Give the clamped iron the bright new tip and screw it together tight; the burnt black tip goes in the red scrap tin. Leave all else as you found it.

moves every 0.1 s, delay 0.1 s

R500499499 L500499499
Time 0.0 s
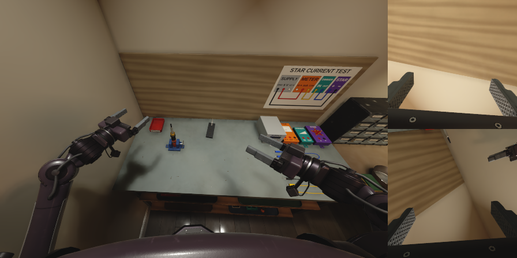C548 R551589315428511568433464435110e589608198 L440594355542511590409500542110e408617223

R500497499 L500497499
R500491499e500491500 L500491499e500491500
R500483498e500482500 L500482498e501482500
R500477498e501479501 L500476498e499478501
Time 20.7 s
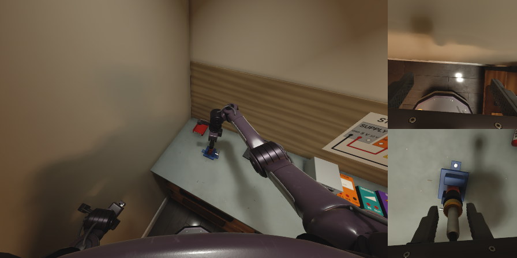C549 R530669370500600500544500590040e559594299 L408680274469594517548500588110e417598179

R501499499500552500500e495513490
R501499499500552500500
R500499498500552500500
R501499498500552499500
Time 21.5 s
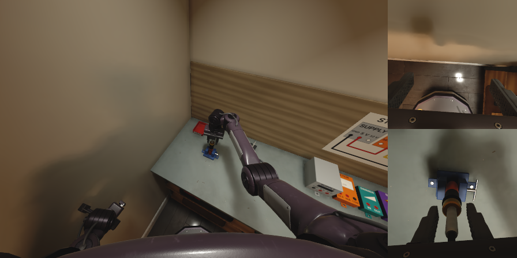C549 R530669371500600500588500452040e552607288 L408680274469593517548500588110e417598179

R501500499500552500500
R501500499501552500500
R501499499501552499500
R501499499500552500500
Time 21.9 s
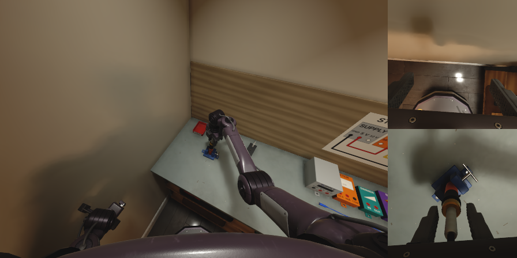C549 R530670371500600500526500403040e550610283 L408680274469594517548500588110e417598180

R500499499500552500500
R501500499500552500500
R501499499501552499500
R501499499500548499500
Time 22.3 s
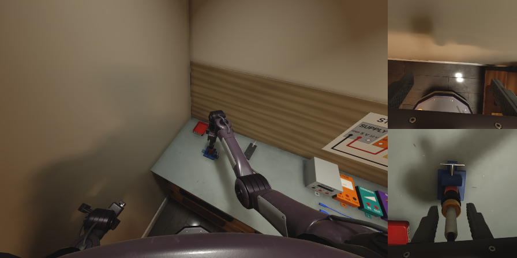C549 R530670371500600500448500415040e547611282 L408680274469594517548500588110e417598180

R501499499500530500500
hold
hold
R501500499500499500460
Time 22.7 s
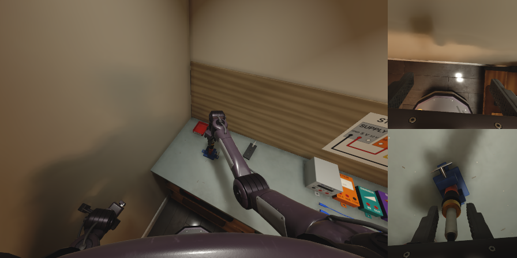C549 R530669371500600500427500432040e547611282 L408680274469594517548500588110e417598180

R501501498500498500500
R501500498500495500500
R501499499501488500500
R501499499501471500500
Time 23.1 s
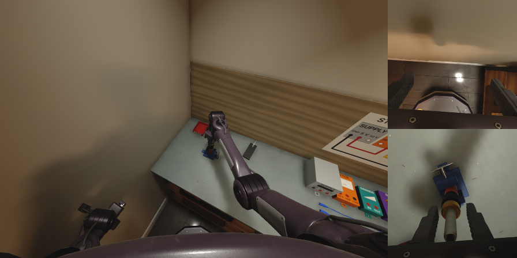C549 R530670371500600500434500425030e547611281 L408680274469594517548500588110e417598180

R500499498500454500500
R499499497499447500500
R499499497499446500500e507495508
R499499497499445500500
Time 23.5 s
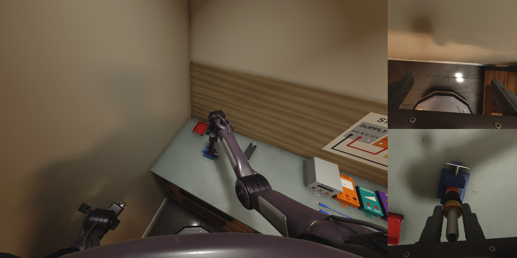C549 R530670371500600501502501400026e549611282 L408680274469593517548500588110e417598179

R499499497499445500500
R499499497499445500500
R499499496499445500500
R500499496499445500500
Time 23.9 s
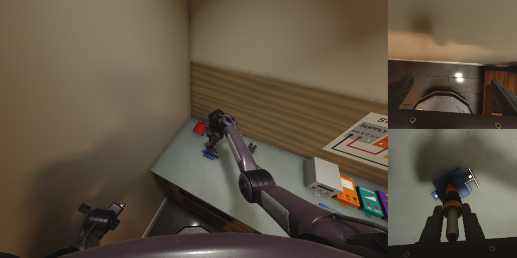C549 R530670371500600501575500434026e552608285 L408680274469593517548500588110e417598179

R500499496499445500500e508485516
R500499496499446500500e508482518
R500499496499445500500e508482517
R500499496500445499500e507482516
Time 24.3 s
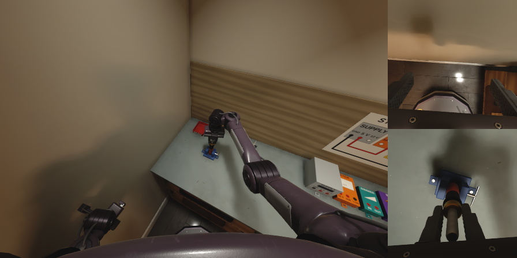C549 R530670371500600501599500511026e555602291 L408680274469594517548500588110e417598179

R500499496500445499500e507482515
R501499496499445499500e505483514
R501499496499445499500
R501499496499446499500
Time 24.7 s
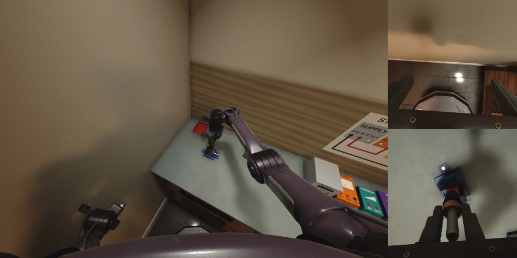C549 R530670371500600500559500581026e558596297 L408680274469593517548500588110e417598179

R501499496500446500500
R501499496500445500500
R501499497500445499500
R501499497500445499500
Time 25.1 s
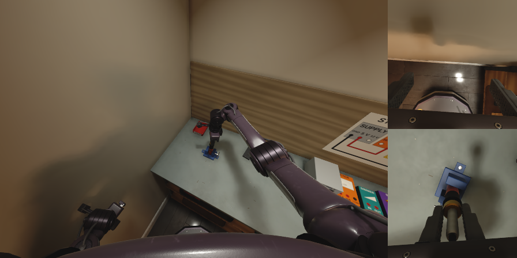C549 R530670371500600500480500598026e559591300 L408680274469593517548500588110e417598179

R501499497500445500500
R501499497500446500500
R501499497500446500500
R501499498500445500500
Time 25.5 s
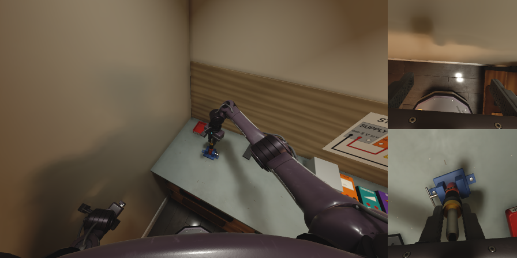C549 R530669370500600500415500552026e560587302 L408680274469593517548500588110e417598179

R501499498500445500500
R501499498500446500500
R501499498500446500500
R500499498500446500500
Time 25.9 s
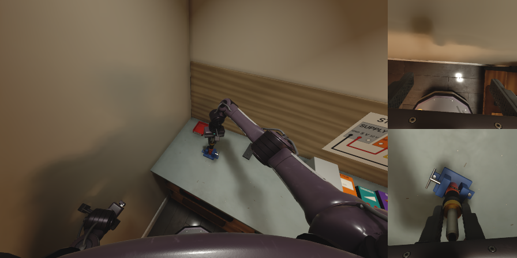C549 R530669371500600500404500471026e560584304 L408680274469593517548500588110e417598179

R500499498500446500500
R500499498500446500500
R500499498500450500500
R500499498500469500500
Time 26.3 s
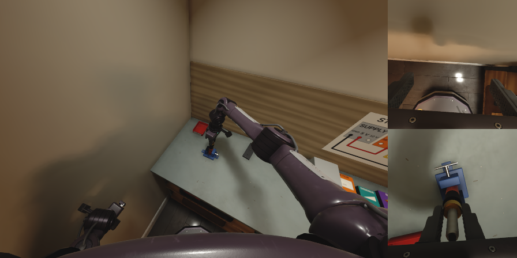C549 R530669371500600500454500411026e559581305 L408680274469593517548500588110e417598179

R500499497500489500500
hold
hold
R499499497500501500514
R499499497500502500500
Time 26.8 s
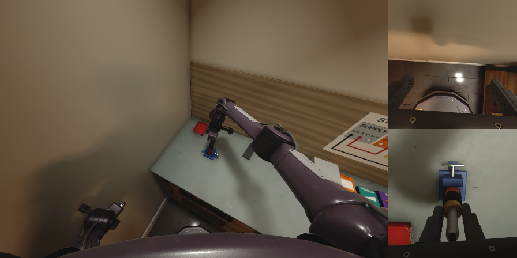C549 R530669370500600500463500407026e559581305 L408680274469593517548500588110e417598179

R499499497500506500500
R499499497500512500500
R500499498500529500500
R501499499500546500500
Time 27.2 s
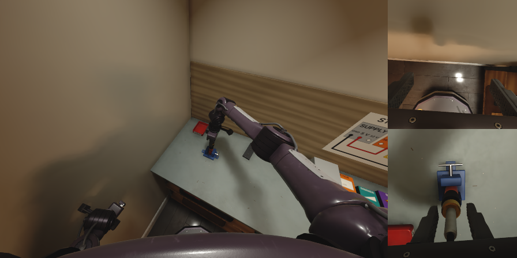C549 R530669370500600500450500413040e559581305 L408680274469593517548500588110e417598179

R502499499500553500500
R501499499501554500500e500508496
R501499498501554500500
R501499498500554500500
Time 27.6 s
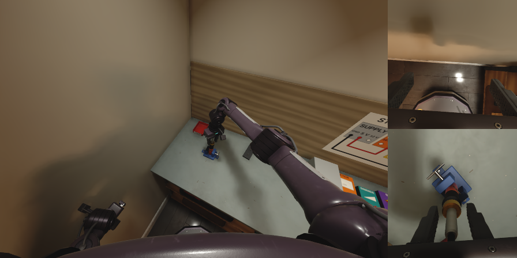C549 R530670370500600500403500476040e560585304 L408680274469594517548500588110e417598179

R501499499500554500500
R500499498500554500500
R501499498500554500500
R501500498500554500500
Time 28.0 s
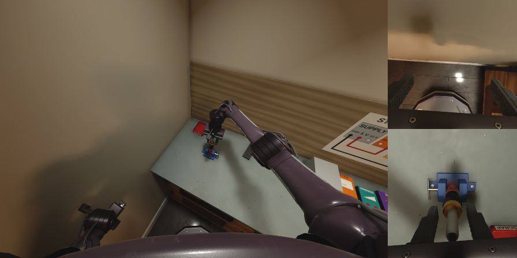C549 R530670370500600500417500555040e560587302 L408680274469594517548500588110e417598179

R501499499500554500500
R501499499500553500500
R501499498500553500500e498511494
R501499498500554500500
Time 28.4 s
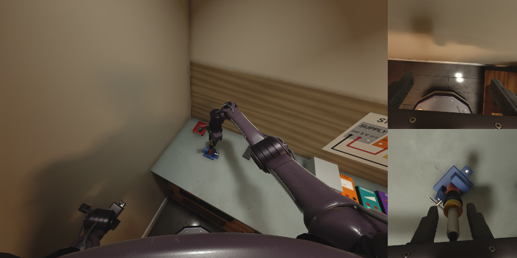C549 R530670371500600500484500599040e559591300 L408680274469593517548500588110e417598179

R501499498500554499500
R500499498500554499500
R500499499501554500500
R501500499500554500500
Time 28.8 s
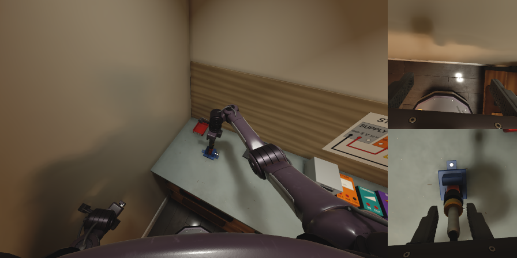C549 R530669370500600500562500578040e558596297 L408680274469594517548500588110e417598179

R501500498500553500500
R500499498500553500500
R501499499501554500500
R500499499501553500500
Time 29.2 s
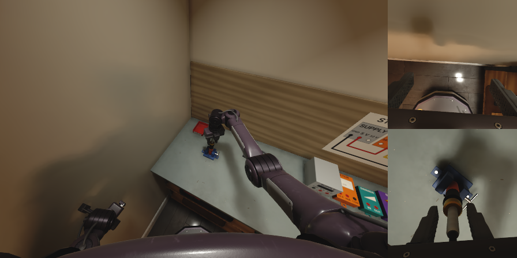C549 R530669371500600500600500507040e555603292 L408680274469594517548500588110e417598179

R501499498500553500500
R500499499500554500500
R501499499501554500500
R501499499501553500500
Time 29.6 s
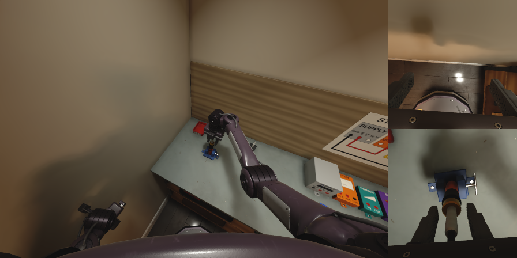C549 R530669370500600500573500431040e551608286 L408680274469594517548500588110e417598180

R501500499500553500500
R500500499500553500500
R500499499500553499500
R501499499500553499500
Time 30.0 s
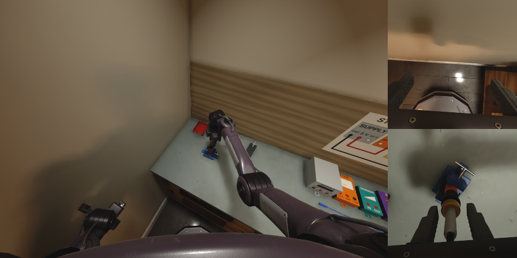C548 R530670370500600500499500400040e549611282 L408680274469594517548500588110e417598180

R501499499501553500500
R501499499501550500500
R501499499500531500500
R501499499500510500500
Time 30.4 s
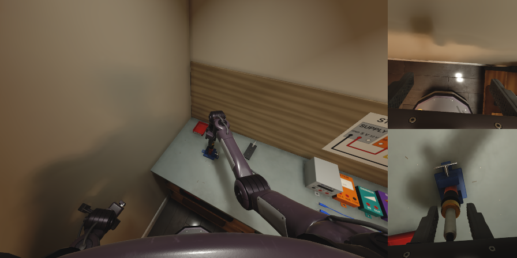C548 R530669370500600500431500428040e547611281 L408680274469594517548500588110e417598180

hold
hold
R502500499500499500460
R502501500500498500500
R501500500500495500500
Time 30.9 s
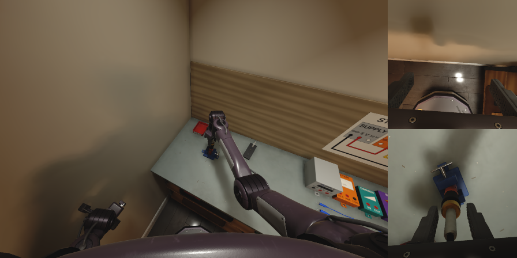C548 R530670370500600500429500430040e547611282 L408680274469594517548500588110e417598180

R501499499500488500500
R501499499500471500500
R501500498500455500500
R500499498500447500500
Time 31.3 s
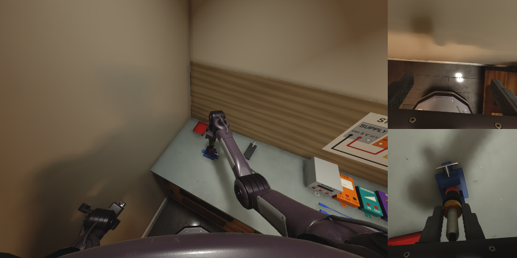C549 R530670371500600500455500411026e548611282 L408680274469594517548500588110e417598179

R500499498500446500500e507495507
R500499497500446500500
R500499497500446500500
R500499497500446500500
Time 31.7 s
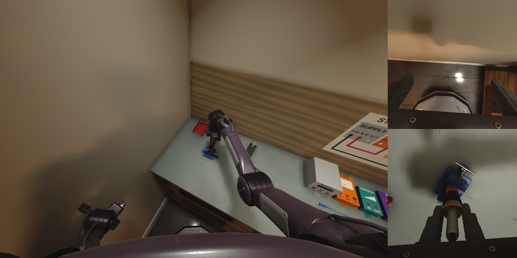C549 R530670371500600500535500406026e551609284 L408680274469594517548500588110e417598179

R500499497499446500500
R500499497499446500500e508486517
R500499497500446500500
R500499497500447500500
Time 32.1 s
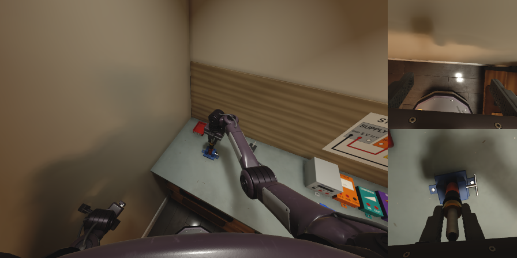C549 R530669371500600500593500463026e554605289 L408680274469593517548500588110e417598179

R501499497499447500500
R501499497499446500500
R501499497500446500500
R501499497500446500500
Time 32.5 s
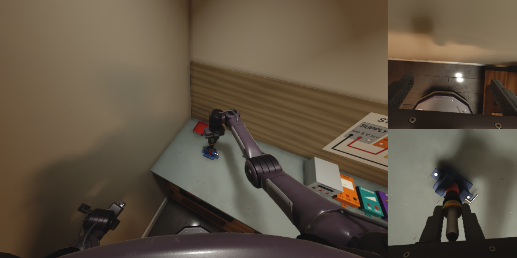C549 R530669371500600500590500543026e557598295 L408680274469594517548500588110e417598179

R501499497500446499500
R501499497500447499500
R501499497500447500500
R501499497500446500500
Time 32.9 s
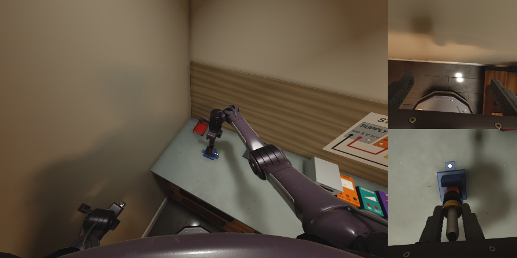C549 R530669371500600500529500596026e559593299 L408680274469594517548500588110e417598179

R501499497500446499500
R502499497500446499500
R502499498500446500500
R502499498500446500500
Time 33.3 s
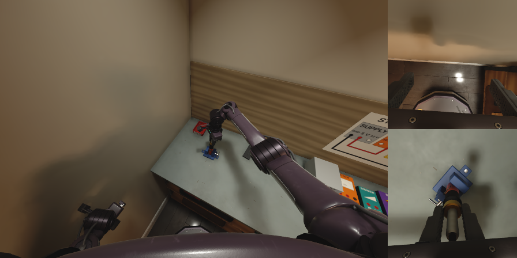C549 R530669370500600500449500586026e560588302 L408680274469594517548500588110e417598179

R501499498500446500500
R501499498500446500500
R501499498500447500500
R501499498500446500500
